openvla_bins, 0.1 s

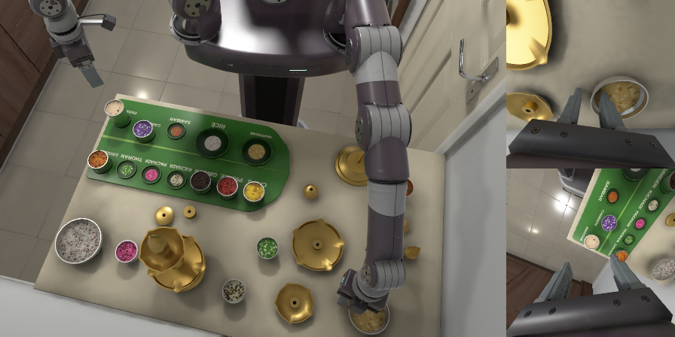R -391 -240 936, 0 40 92, 43 83 -36, 70. L 232 322 927, -8 55 83, 88 42 -20, 34. Base. Camera 1007, -1 -40 -92

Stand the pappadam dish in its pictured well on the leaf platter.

128 128 128 128 128 128 191 128 128 128 128 127 129 0 128 128 128
